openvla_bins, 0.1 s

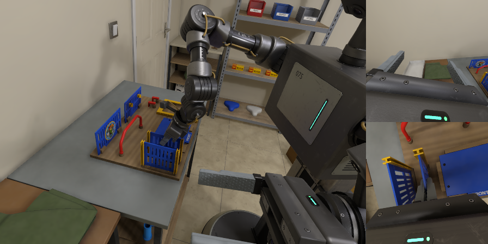R -76 76 817, -53 62 58, 24 -54 81, 3. L 26 92 231, -99 -12 11, 13 -23 96, 110. Base. Camera 653, 11 -81 -58

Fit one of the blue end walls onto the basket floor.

130 122 126 128 128 128 0 128 128 128 128 128 128 255 128 128 128
